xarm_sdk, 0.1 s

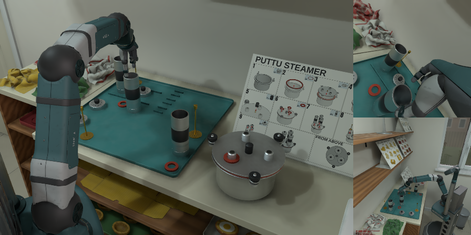R 430 491 180, 0 0 -100, 62 78 0, 45, tips 15 6 125, 15 87 126, 6 44 72. Base. Camera 60 -690 781, 35 75 -56, 90 -43 -2
arm.set_servo_cartesian([430.0, 490.9, 180.1, 180.0, 0.1, 141.7])
arm.set_gripper_position(398)
arm.move_thumb(15.4, 5.6, 124.7)
arm.move_index(15.4, 87.4, 125.6)
arm.move_middle(6.2, 43.6, 72.0)
base.move(0.0, 0.0, 0.0)

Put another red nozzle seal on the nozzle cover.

arm.set_servo_cartesian([430.0, 490.9, 180.0, 180.0, 0.0, 141.6])
arm.set_gripper_position(402)
arm.move_thumb(15.4, 5.4, 123.7)
arm.move_index(15.2, 88.5, 125.6)
arm.move_middle(6.2, 43.5, 74.3)
